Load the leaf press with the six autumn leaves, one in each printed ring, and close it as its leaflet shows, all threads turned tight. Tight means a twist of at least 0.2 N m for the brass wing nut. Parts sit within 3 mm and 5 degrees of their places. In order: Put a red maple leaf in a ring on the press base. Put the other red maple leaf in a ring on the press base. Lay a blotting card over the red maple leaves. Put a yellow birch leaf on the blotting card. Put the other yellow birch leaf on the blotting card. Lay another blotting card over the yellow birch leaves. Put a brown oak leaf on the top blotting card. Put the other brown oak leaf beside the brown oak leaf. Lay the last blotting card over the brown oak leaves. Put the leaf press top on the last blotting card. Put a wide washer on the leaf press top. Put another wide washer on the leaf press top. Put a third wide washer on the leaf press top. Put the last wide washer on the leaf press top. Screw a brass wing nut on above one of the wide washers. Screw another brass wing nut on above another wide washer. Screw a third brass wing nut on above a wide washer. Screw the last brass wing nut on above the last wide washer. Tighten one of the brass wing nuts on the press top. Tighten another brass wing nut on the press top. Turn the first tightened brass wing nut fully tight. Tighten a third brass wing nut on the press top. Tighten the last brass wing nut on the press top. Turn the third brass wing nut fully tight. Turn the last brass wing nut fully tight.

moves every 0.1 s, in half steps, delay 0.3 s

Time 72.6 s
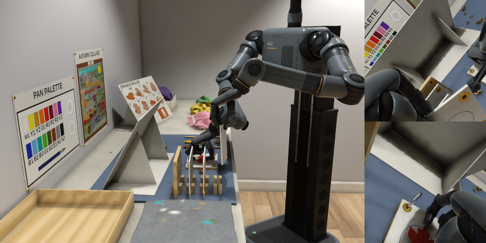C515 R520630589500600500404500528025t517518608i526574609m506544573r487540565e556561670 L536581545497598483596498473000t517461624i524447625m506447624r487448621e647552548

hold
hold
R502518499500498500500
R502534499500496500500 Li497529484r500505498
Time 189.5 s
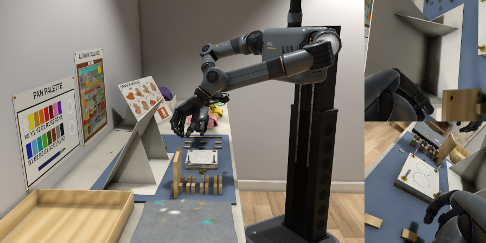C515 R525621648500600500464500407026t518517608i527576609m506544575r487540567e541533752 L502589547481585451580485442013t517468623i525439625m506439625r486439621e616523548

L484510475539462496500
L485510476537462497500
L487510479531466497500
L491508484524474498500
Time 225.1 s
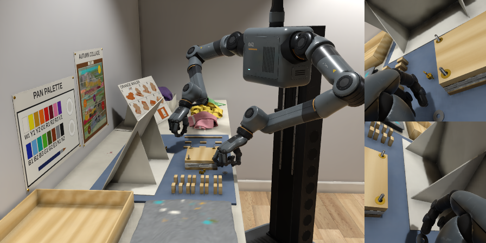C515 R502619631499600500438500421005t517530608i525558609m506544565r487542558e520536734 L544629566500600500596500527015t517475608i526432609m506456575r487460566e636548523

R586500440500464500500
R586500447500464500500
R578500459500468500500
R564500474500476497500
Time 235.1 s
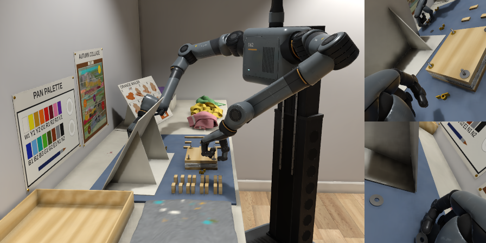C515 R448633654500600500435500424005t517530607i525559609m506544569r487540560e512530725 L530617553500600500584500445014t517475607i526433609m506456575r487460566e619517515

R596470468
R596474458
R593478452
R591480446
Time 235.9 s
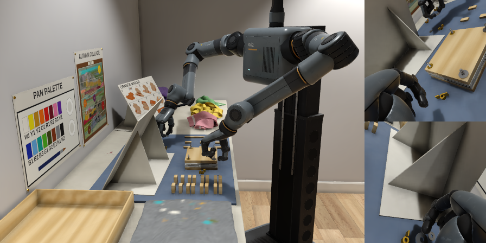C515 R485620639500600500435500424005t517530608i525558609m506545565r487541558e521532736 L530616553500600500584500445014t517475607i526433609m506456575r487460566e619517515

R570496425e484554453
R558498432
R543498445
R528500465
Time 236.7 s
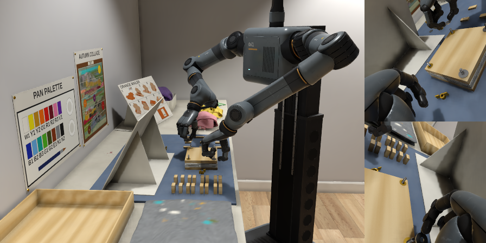C515 R508618615500600500435500424005t517530608i525558609m506545565r487541558e517549722 L530617553500600500584500445014t517475607i526433609m506456575r487460566e619517515

R500504494
R501510492
R500512494
R500512500
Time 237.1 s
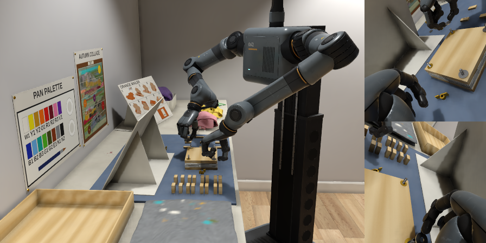C515 R508618615500600500435500424005t517530608i525558609m506545565r487541558e517549722 L530616553500600500584500445014t517475607i526433609m506456575r487460566e619517515

R500512500
R500512500 L500500500
R500514500
R500516500
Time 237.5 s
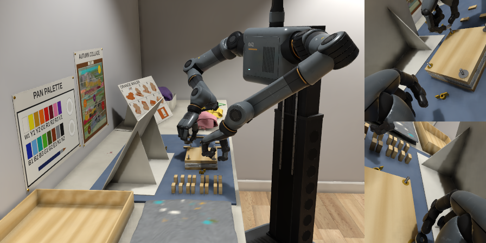C515 R508621614500600500435500424005t517530608i525558609m506545565r487541558e517551721 L530616553500600500584500445014t517475607i526433609m506456575r487460566e619517515

R500518500
R500518500
hold
hold
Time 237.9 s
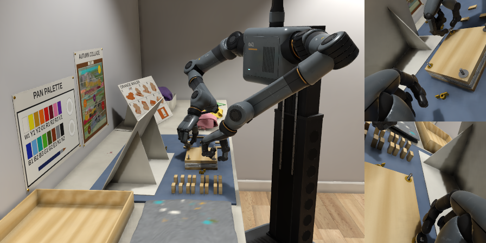C515 R508625613500600500435500424005t517530608i525558609m506545565r487541558e518553720 L530617553500600500584500445014t517475607i526433609m506456575r487460566e619517515

R500500500
hold
Rt500503498i500497499r500501500
Rt500501500i500499500r500501500
Rt500499500i500501500r500499500
Rt500498500i500502500r500499500
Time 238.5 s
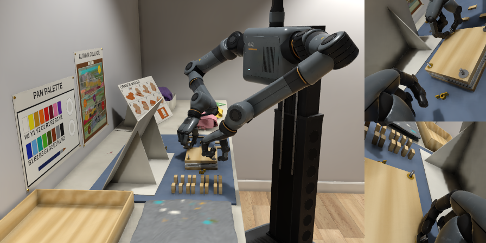C515 R508626613500600500435500424005t517530608i525558609m506545565r487541558e519554720 L530617553500600500584500445014t517475607i526433609m506456575r487460566e619517515

Rt500497500i500503500
Rt500494500i501508500m500499504r500499503
Rt500496500i501508500m500500506r500499506
Rm500500506
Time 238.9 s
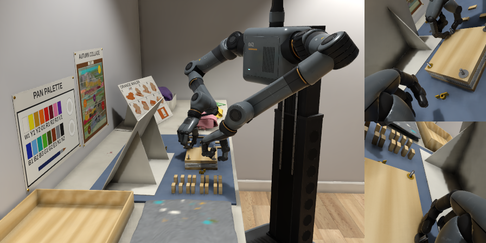C515 R508626613500600500435500424007t517529607i525560609m506545565r487541558e519554720 L530617553500600500584500445014t517475607i526433609m506456575r487460566e619517515

R500496500m500500505r500500505
R500480500m500499504r500500503
R498464501e488478505
R489464509501506502500r500500501
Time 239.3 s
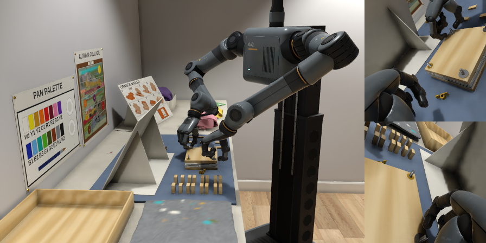C515 R508626613500600500435500424015t517524607i526567609m506544571r487540563e519554720 L530617553500600500584500445014t517475607i526433609m506456575r487460566e619517515

R476474518501514502500
R464488528500524500500
R456502540499532498500
R452510546500536500500
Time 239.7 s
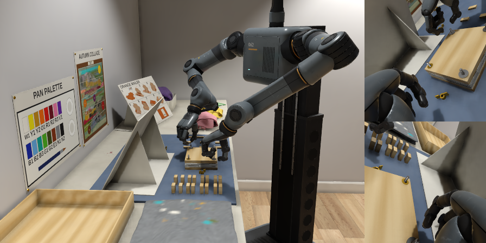C515 R507620614500600500434500425015t517524607i526568609m506543575r487540566e517551721 L530617553500600500584500445014t517475607i526433609m506456575r487460566e619517515

R451512547500536500500
R452514546500534500500e509496513
R452514546501534502500e506496510
R451514544501536502500e506500508
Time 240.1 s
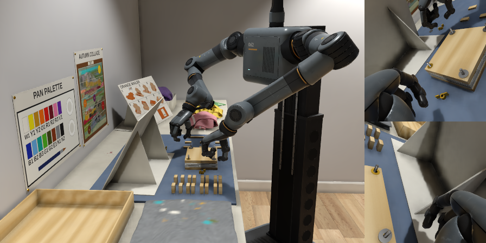C515 R497620623500600500417500444015t517524607i526568609m506543575r487540566e520549726 L530617553500600500584500445014t517475607i526433609m506456575r487460566e619517515

R450516543500536500500e507504505
R449518541500536500500e504506502
R447516540500536503500e500506497
R445516534501536502500e499512490
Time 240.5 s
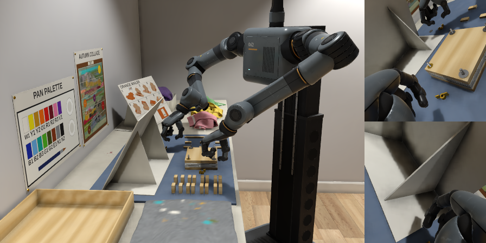C515 R486623633500600500406500467015t517524607i526568609m506543575r487540566e521549728 L530617553500600500584500445014t517475607i526433609m506456575r487460566e619517515

R443516525500534500500e496516483
R441514514500534500500
R442512502501532502500
R452508493501526502500
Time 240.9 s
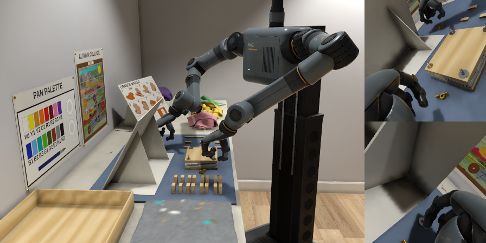C515 R474627641500600500400500493015t517524607i526568609m506543575r487540566e521551726 L530616553500600500584500445014t517475607i526433609m506456575r487460566e619517515

R468504488500518500500
R484500490498510501500
hold
hold
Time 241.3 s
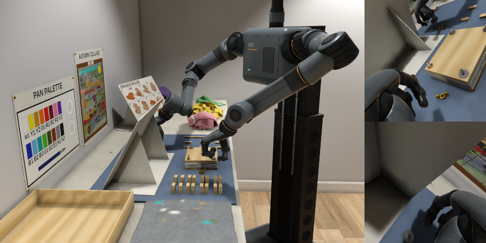C515 R463630641500600500401500515015t517524607i526568609m506543575r487540566e519556719 L530617553500600500584500445014t517475607i526433609m506456575r487460566e619517515

hold
R503520497
R505538493
R503540495
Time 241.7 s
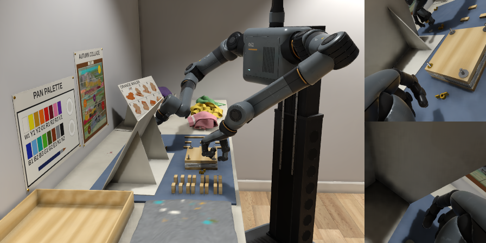C515 R462630640500600500402500518015t517524607i526568609m506543575r487540566e519556718 L530617553500600500584500445014t517475607i526433609m506456575r487460566e619517515

R502532499
R500518500
hold
R501504502502500499500
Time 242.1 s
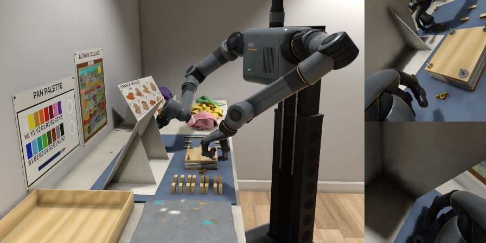C515 R463636639500600500402500517015t517524607i526568609m506543575r487540566e520560715 L530617553500600500584500445014t517475607i526433609m506456575r487460566e619517515

hold
hold
Rt501502501i500498501 L497492484
Rt500504501i499496501 L497484466t501498499i500502499m500500499
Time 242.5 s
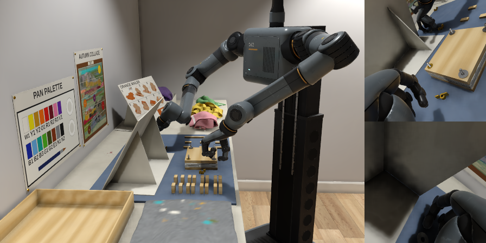C515 R463637639500600500402500517015t517524607i526568608m506543575r487540566e520560715 L530617553500600500584500445014t517475607i526433609m506456575r487460566e619517515

L496488449t500499500i500501500m500500501
Rt500504500i499495500 L495500441t500498500i500502500m500500499
Rt500503500i499495500 L496508449t500497499i500503499m500500497r500500497
Ri499495500 L496512464t500500501i500500501m500500501r500500501
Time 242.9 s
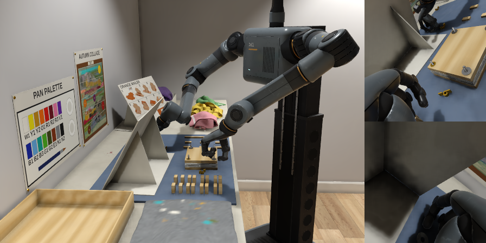C515 R463637639500600500402500517014t517525608i526567609m506543575r487540566e520560715 L530615549500600500584500445013t517474607i526433608m506456574r487460566e619515515

Rt500497500i499495500 L497510481i500499501m500500501r500500501
Ri499495500 Li500498501m500500502
Rt500497500i499495500 Lt500501500
Ri499495500
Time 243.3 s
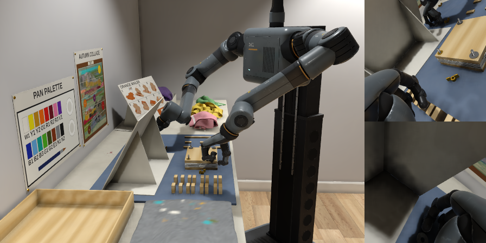C515 R463637639500600500402500517007t517529608i525561609m506543575r487540566e520560715 L529617538500600500584500445010t517472607i526435609m506456574r487460566e618515515

Ri499495500
Ri499495500
R504506499i499495500
R504504499t500501500i500499499
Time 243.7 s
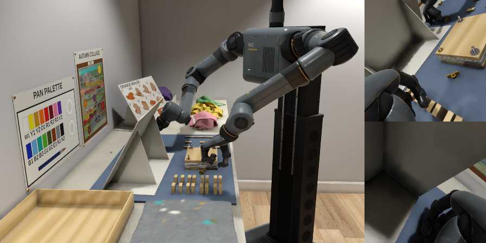C515 R462637639500600500402500518008t517526607i525557609m506543575r487540566e520560715 L529617538500600500584500445012t517473608i526434609m506456575r487460567e618515515

R504498499t501505499i500497498m500500498r500500498e496492501
R506488500m500500497r500500497
R510468502i500495498
R522454505m500500497r500500497
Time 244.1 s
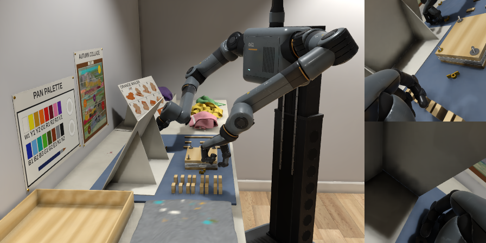C515 R462637639500600500402500518007t517525608i525554610m506543575r487540566e520560715 L529617538500600500584500445012t517473608i526434609m506456575r487460567e618515515

R551454504500498500500m500500497r500500497
R577460500500494500500
R589464484500490500500m500500497r500500497e508494519
R589466466500488500500e501502502
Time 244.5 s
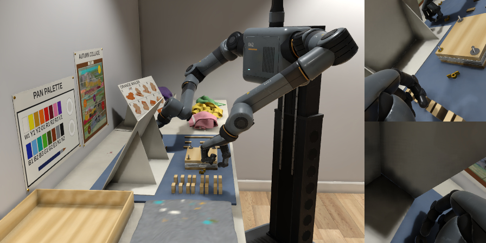C515 R466630639500600500402500517005t517528608i525556610m506543571r487540563e520557720 L529617538500600500584500445012t517473608i526434609m506456575r487460567e618515515

R581472447502486499500m500500497r500501498e497516481
R575478434502486499500e494526463
R566482423502486499500e491530447
R556486415500484500500m500501499r500501499e491532434
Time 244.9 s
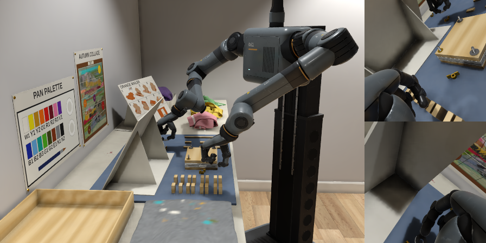C515 R485622635499600500400499510005t517528608i525556610m506544568r487540559e521557721 L529617538500600500584500445012t517473608i526434609m506456575r487460567e618515515

R547490410500484500500e489530425
R541492407500486500500e489526420
R535496402500486497500e491522413
R526498401499486498500e494516413
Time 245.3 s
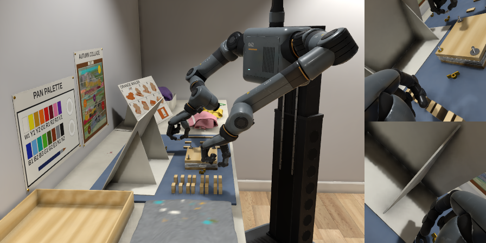C515 R498619618499600500400499499006t517528608i525556610m506544566r487542558e519564708 L529617538500600500584500445012t517473608i526434609m506456575r487460567e618515515

R520500404500486500500e495508415
R514500409500486500500
R507500425
R503500448497496500500
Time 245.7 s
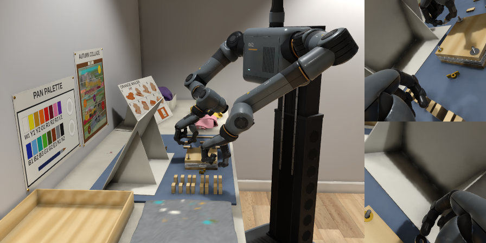C515 R505618597500600501401500488006t517528608i525556610m506544565r487542558e518567689 L529617538500600500584500445012t517473608i526434609m506456575r487460567e618515515

R501500473
hold
R500500500
hold
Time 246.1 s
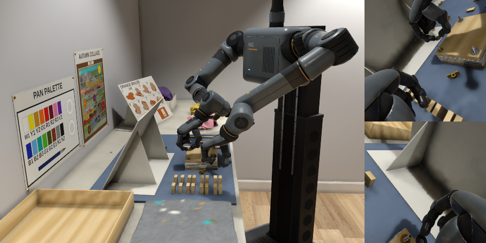C515 R507618584500600501401500483006t517528608i525556610m506544565r487542558e519568679 L529617538500600500584500445012t517473608i526434609m506456575r487460567e618515515

R500502500
R495506497
R490510495
R493512495
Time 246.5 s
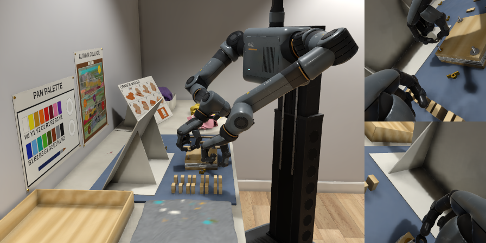C515 R507618583500600500402500483006t517528608i525556610m506544565r487542558e519568678 L529617538500600500584500445012t517473608i526434609m506456575r487460567e618515515

R497514497
R500512500
R500510500
R500514500
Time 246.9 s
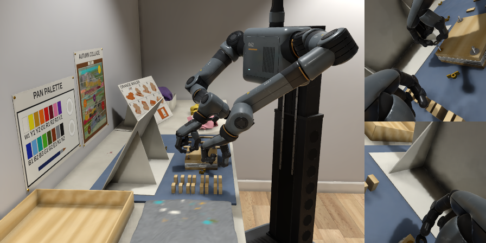C515 R505620582500600500402500483006t517528608i525556610m506544565r487542558e519568677 L529617538500600500584500445012t517473608i526434609m506456575r487460567e618515515

R500518500
R500522503
R498520501t501504498i500494497e499500498
R500510500t500504499i500497499
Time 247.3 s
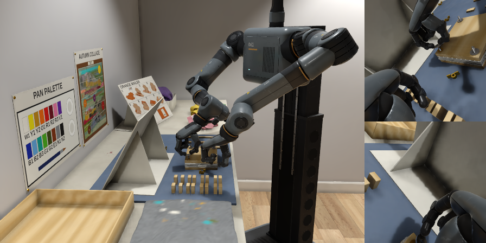C515 R505622581500600500401500483006t517528608i525556610m506544565r487542558e520568677 L529617538500600500584500445012t517473608i526434609m506456575r487460567e618515515

hold
hold
Rt501502499
Rt501501500i500499500
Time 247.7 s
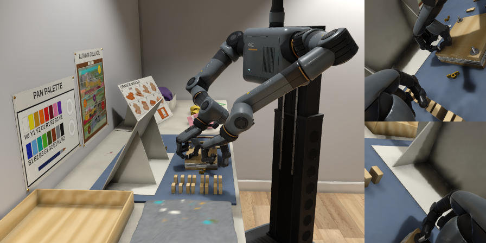C515 R505626582500600500402500483000t517531607i524550608m506544565r487542558e520569677 L529617538500600500584500445012t517473608i526434609m506456575r487460567e618515515

hold
Rt500499500i500501500
Rt500498500i500502500
Rt500497500i500502500
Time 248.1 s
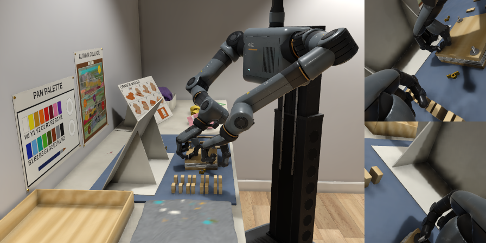C515 R505626582500600500402500483000t517531607i524550608m506544565r487542558e520569677 L529617538500600500584500445012t517473608i526434609m506456575r487460567e618515515

Rt500497500i500503500
Rt500495500i501507500m500500501r500500501
R500500500t500494500i501513501m500499505r500499505
Rt501497500i501512501m500500506
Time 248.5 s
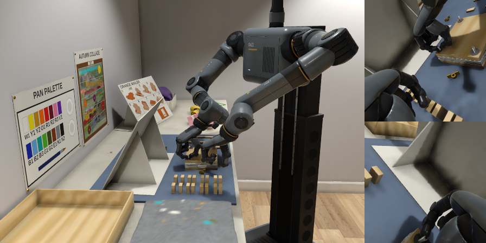C515 R505626582500600500402500483003t517529607i524552608m506544565r487542558e520569677 L529617538500600500584500445012t517473608i526434609m506456575r487460567e618515515

Rt501501500m500500506r500499506
R500496500m500500505r500499504
R500478500t500503500r500500503
R500460503r500500502
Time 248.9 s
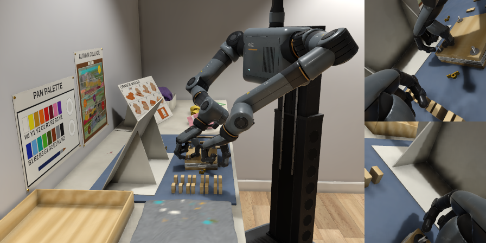C515 R505626582500600500402500483014t517523607i525563609m506544570r487541562e520569677 L529617538500600500584500445012t517473608i526434609m506456575r487460567e618515515

R504460523t500501500m500500501
R505472549
R500484577e490492572
R494492597501502502500e493486590
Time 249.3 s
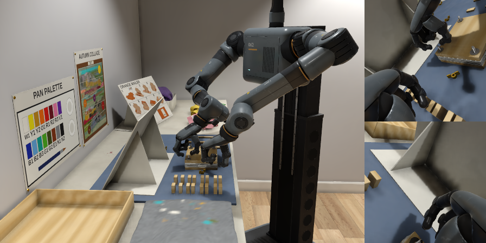C515 R505621582500600500402500483013t517526608i526566609m506544574r487540566e519568679 L529617538500600500584500445012t517473608i526434609m506456575r487460567e618515515

R483500606503510500500e501486594
R472508603502518499500e509486587
R461514599500524500500e512486579
R453520596500526500500e514484572
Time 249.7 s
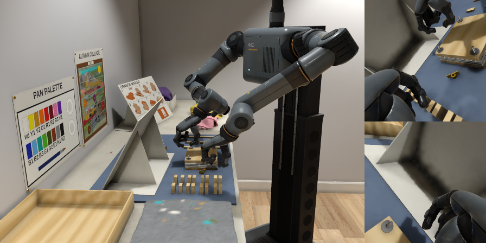C515 R505618600499600500401499484012t517526607i526566609m506544575r487540566e518566697 L529617538500600500584500445012t517473608i526434609m506456575r487460567e618515515

R447526592500526500500e514482562
R443528588500526500500e513480555 L500498500
R442530583500524500500e512482545
R444532576501522502500e513484536
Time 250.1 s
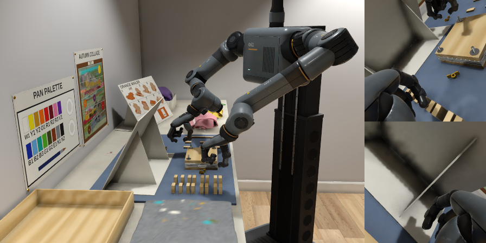C515 R495621621500600500400500502012t517526607i526566609m506544575r487540566e520562713 L529617538500600500584500445012t517473608i526434609m506456575r487460567e618515515

R454528560501516502500e508486528
R465520543
R483510523500502500500
hold
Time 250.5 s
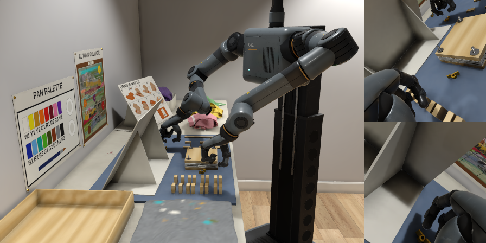C515 R483628638500600500402500519012t517526607i526566609m506544575r487540566e523558722 L529616538500600500584500445012t517473608i526434609m506456575r487460567e618514515

hold
R500500500
R500504497
R499520490
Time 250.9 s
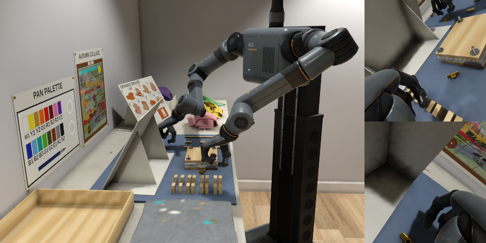C515 R480630642500600500402500520012t517526607i526566609m506544575r487540566e523557723 L529616538500600500584500445012t517473608i526434609m506456575r487460567e618515515

R501534483
R501538486
R500532494
R502518499
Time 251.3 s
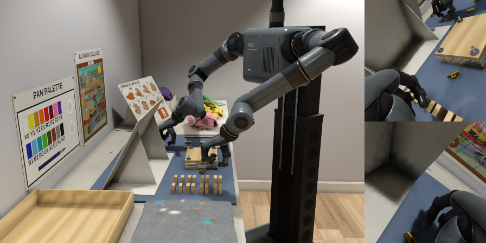C515 R480633640500600500402500520012t517526607i526566609m506544575r487540566e523559722 L529616538500600500584500445012t517473608i526434609m506456575r487460567e618515515

R501506502
R501506502
R501506502502500499500
Rt500502501i500498501 L497500503
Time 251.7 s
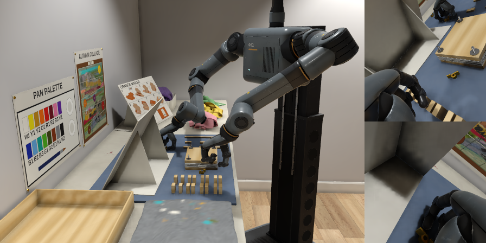C515 R480637639499600500402499520012t517526607i526566609m506544575r487540567e524562719 L529616538500600500584500445012t517473608i526434609m506456575r487460567e618515515

Rt500504501i499496501 L492498518500492500500
L483496536500484500500
Rt500504500i499495500 L479506549500480500500
Ri499494500 L479518555500478500500
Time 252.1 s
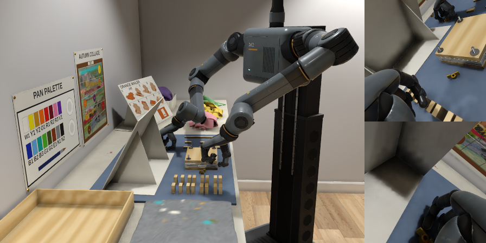C515 R480637639499600500402499520011t517527607i526566609m506544575r487540567e524562719 L529616539500600500585500447012t517473608i526434609m506456575r487460567e617514515

L479528555500476500500
Rt500502500i499495500 L476536555501472502500
Rt500502500i499495500 L474546556501468502500
Rt500502500i499495500 L479546547498472501500
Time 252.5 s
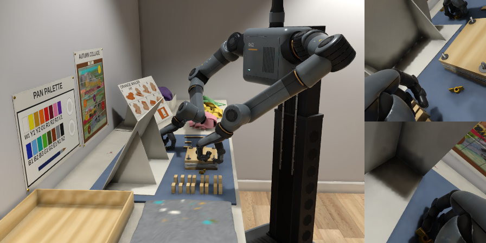C515 R480637639499600500402499520006t517530607i525561609m506544575r487540567e524562719 L525618549501600500591499459012t517473608i526434609m506456575r487460567e617519515

Rt500503500i499495500 L486536530498480501500
Rt500499500i500497500 L493522514
Rt501501499i500498498m500500499
Rt501503499i500497498m500500497r500500497
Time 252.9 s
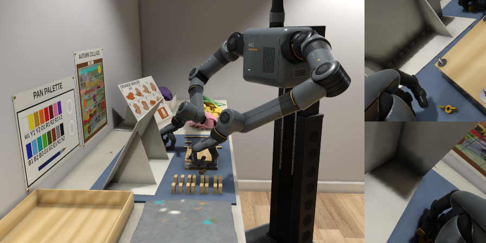C515 R480637639499600500402499520002t517532607i525557609m506544575r487540567e524562719 L520627560500600500597500478012t517473608i526434609m506456575r487460567e616539518

hold
Rt501503500i500496499m500500497r500500497
R503504500m500500497r500500497
R501496502m500500497r500500497 L500500500500498500500
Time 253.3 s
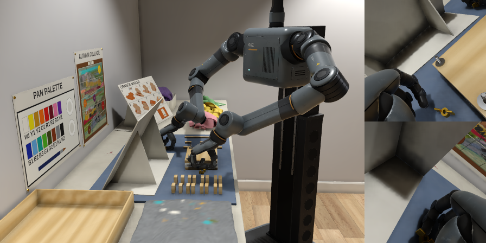C515 R480637639499600500402499520001t517532607i525556608m506544572r487540564e524562719 L519629561500600500598500480012t517473608i526434609m506456575r487460567e616543520

R503484500
R504464499500494500500t501504499m500500497r500500497
R506452495500486500500e489470518
R511452491500474500500
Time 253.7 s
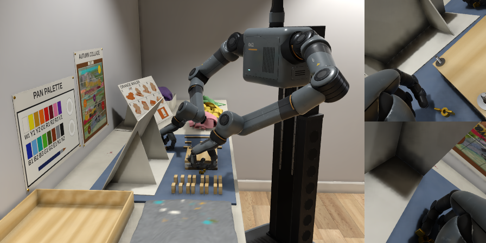C515 R480637639500600500402500520001t517532607i525556609m506544569r487540561e524562719 L519629561500600500598500481012t517473608i526434609m506456575r487460567e617544520

R515460484500466500500m500501498r500501499
R521466482502462499500
R523468478502462499500
R526472475500462500500
